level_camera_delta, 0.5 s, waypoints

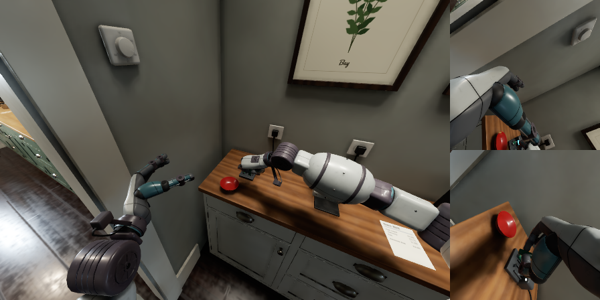R 128 513 597, 8 86 51, -94 -10 32, 1, tips 24 41 133, 28 69 135, 8 56 78. L -156 296 360, 67 -8 74, 74 -4 -68, 119, tips 21 13 152, 30 -130 154, 6 -130 154. Camera 607, 0 54 84, 100 0 0

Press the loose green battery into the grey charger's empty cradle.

R514510543442516517499t501505498i500496498m500500500 L500500500500500500500
